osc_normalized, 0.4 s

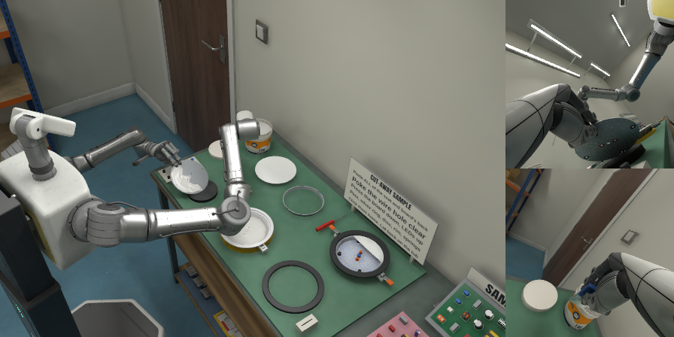R 812 -75 216, 30 29 -91, 59 69 42, 3, tips 17 41 134, 26 59 135, 5 60 135, -11 46 60. L 581 71 99, 8 -95 -29, -3 29 -96, 0, tips 17 -40 133, 26 -52 135, 7 -52 134, -11 -47 60. Base. Camera -311 -1176 1402, 55 51 -66, 68 -73 0

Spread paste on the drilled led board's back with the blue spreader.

[-0.572, -0.138, -0.030, -0.059, 0.037, 0.432, 1.00, 0.000, 0.000, 0.000, 0.000, 0.000, 0.000, 0.000, 0.000, 0.000, 0.000, 0.000, 0.000, 0.000, 0.000, 0.000, 0.000, 0.000, 0.000, 1.00, 0.000, 0.000, 0.000, 0.000, 0.000, 0.000, 0.000, 0.000, 0.000, 0.000, 0.000, 0.000, 0.000, 0.000, 0.000]
